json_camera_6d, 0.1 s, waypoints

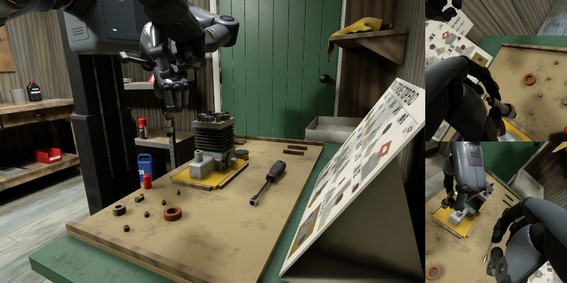R -60 -106 459, 5 96 26, 49 -26 83, 0, tips 17 35 107, 25 57 109, 6 44 75, -13 40 67. L -102 -52 624, 5 97 25, -49 -20 85, 0, tips 17 -34 107, 25 -56 109, 6 -45 63, -14 -42 56. Base. Camera 301, -5 -96 -26
{"right": {"position": [-0.060, -0.106, 0.459], "rotation": [-0.869, -0.086, 0.488, 0.492, -0.256, 0.832], "gripper": 0.000, "thumb": [0.017, 0.035, 0.107], "index": [0.025, 0.057, 0.109], "middle": [0.006, 0.044, 0.075], "ring": [-0.013, 0.040, 0.067]}, "left": {"position": [-0.102, -0.052, 0.624], "rotation": [-0.871, 0.165, -0.463, -0.490, -0.199, 0.849], "gripper": 0.000, "thumb": [0.017, -0.034, 0.107], "index": [0.025, -0.056, 0.109], "middle": [0.006, -0.045, 0.063], "ring": [-0.014, -0.042, 0.056]}, "base": [0.000, 0.000, 0.000]}

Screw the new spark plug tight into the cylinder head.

{"right": {"position": [-0.060, -0.106, 0.459], "rotation": [-0.868, -0.093, 0.488, 0.495, -0.254, 0.831], "gripper": 0.000, "thumb": [0.017, 0.036, 0.107], "index": [0.025, 0.058, 0.109], "middle": [0.006, 0.044, 0.075], "ring": [-0.013, 0.040, 0.067]}, "left": {"position": [-0.049, -0.101, 0.676], "rotation": [-0.706, 0.221, -0.673, -0.707, -0.152, 0.691], "gripper": 0.000, "thumb": [0.018, -0.039, 0.104], "index": [0.024, -0.049, 0.105], "middle": [0.006, -0.045, 0.063], "ring": [-0.013, -0.041, 0.057]}, "base": [0.000, 0.000, 0.001]}
